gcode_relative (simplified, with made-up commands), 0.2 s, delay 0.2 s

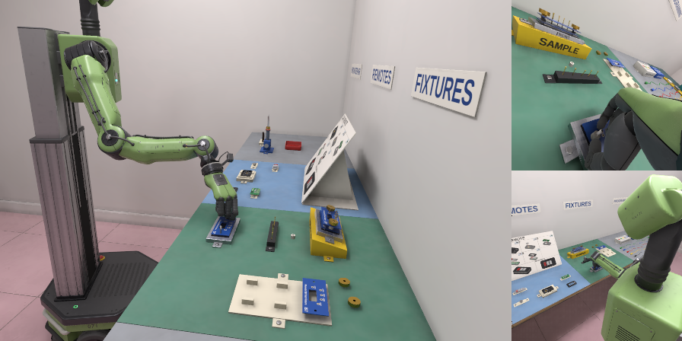R 530 -543 19, 1 -5 -100, 39 -92 5, 9, tips 18 30 106, 18 64 108, 6 43 74, -10 40 66. Base. Camera 461 -1456 475, 15 94 -31, 99 -15 4

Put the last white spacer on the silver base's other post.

G91 G1 X-15.4 Y-1.8 Z8.6 A0.8 B0.2 C-7.3 S13.1
